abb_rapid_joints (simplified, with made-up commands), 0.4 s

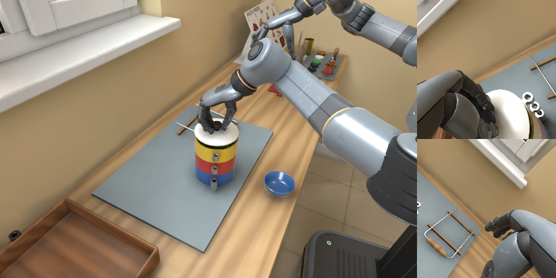R joints 76 61 -38 103 -112 97 -130, 548 -109 304, 0 0 -100, 100 0 0, 96, tips 17 -13 122, 29 106 124, 6 107 125, -18 107 121. L joints 84 70 -76 114 63 -73 75, 629 165 195, -2 0 -100, -99 -14 1, 17, tips 16 -28 123, 25 -61 124, 6 -61 125, -13 -55 121. Torso joints 553. Camera 451 732 619, 26 -74 -63, -94 -35 3
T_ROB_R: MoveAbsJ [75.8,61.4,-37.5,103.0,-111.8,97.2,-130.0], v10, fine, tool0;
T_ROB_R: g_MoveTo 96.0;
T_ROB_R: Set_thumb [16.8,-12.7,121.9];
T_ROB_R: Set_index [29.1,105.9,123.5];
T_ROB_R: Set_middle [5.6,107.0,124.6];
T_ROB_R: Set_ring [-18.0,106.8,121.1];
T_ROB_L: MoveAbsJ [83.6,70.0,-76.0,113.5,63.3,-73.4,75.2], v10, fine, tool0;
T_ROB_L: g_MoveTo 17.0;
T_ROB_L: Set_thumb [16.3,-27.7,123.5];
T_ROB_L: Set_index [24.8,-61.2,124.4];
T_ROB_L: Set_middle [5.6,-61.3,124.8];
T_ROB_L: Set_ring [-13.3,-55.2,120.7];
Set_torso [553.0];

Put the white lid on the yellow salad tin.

T_ROB_L: MoveAbsJ [82.3,69.7,-76.6,113.8,61.6,-72.6,76.3], v40, fine, tool0;
T_ROB_L: g_MoveTo 2.3;
T_ROB_L: Set_thumb [19.5,-52.7,115.0];
T_ROB_L: Set_index [23.8,-47.9,119.1];
T_ROB_L: Set_middle [5.6,-49.8,119.9];
T_ROB_L: Set_ring [-13.4,-55.6,120.8];
